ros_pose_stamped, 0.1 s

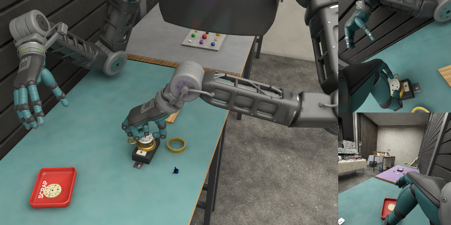R 467 -273 166, 19 50 -84, 95 10 28, 96, tips 15 -12 123, 21 106 124, 4 106 125, -13 107 122. L 364 -88 44, 0 0 -100, -27 96 0, 22, tips 17 -22 107, 17 -72 108, 7 -45 62, -10 -42 56. Base. Camera 956 187 660, -73 -26 -63, -33 94 0
right_pose: {position: {x: 0.4674, y: -0.2731, z: 0.1662}, orientation: {x: -0.614, y: -0.738, z: -0.265, w: 0.090}}
right_gripper: {position: 0.0960}
right_thumb: {thumb_x: 0.0155, thumb_y: -0.0119, thumb_z: 0.1229}
right_index: {index_x: 0.0211, index_y: 0.1056, index_z: 0.1242}
right_middle: {middle_x: 0.0039, middle_y: 0.1063, middle_z: 0.1253}
right_ring: {ring_x: -0.0126, ring_y: 0.1067, ring_z: 0.1216}
left_pose: {position: {x: 0.3636, y: -0.0878, z: 0.0442}, orientation: {x: -0.137, y: 0.991, z: 0.002, w: 0.001}}
left_gripper: {position: 0.0216}
left_thumb: {thumb_x: 0.0171, thumb_y: -0.0217, thumb_z: 0.1071}
left_index: {index_x: 0.0172, index_y: -0.0719, index_z: 0.1077}
left_middle: {middle_x: 0.0066, middle_y: -0.0448, middle_z: 0.0625}
left_ring: {ring_x: -0.0099, ring_y: -0.0424, ring_z: 0.0562}
base: {forward: 0.0000, left: 0.0000, turn_left: 0.000}

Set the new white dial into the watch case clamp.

right_pose: {position: {x: 0.4674, y: -0.2731, z: 0.1663}, orientation: {x: -0.614, y: -0.738, z: -0.266, w: 0.090}}
right_thumb: {thumb_x: 0.0155, thumb_y: -0.0120, thumb_z: 0.1229}
left_pose: {position: {x: 0.3646, y: -0.0859, z: 0.0427}, orientation: {x: -0.133, y: 0.991, z: 0.002, w: 0.001}}
left_gripper: {position: 0.0065}
left_thumb: {thumb_x: 0.0176, thumb_y: -0.0328, thumb_z: 0.1033}
left_index: {index_x: 0.0188, index_y: -0.0604, index_z: 0.1035}
left_middle: {middle_x: 0.0066, middle_y: -0.0448, middle_z: 0.0624}
left_ring: {ring_x: -0.0099, ring_y: -0.0424, ring_z: 0.0561}
base: {forward: 0.0001, left: 0.0000, turn_left: 0.000}
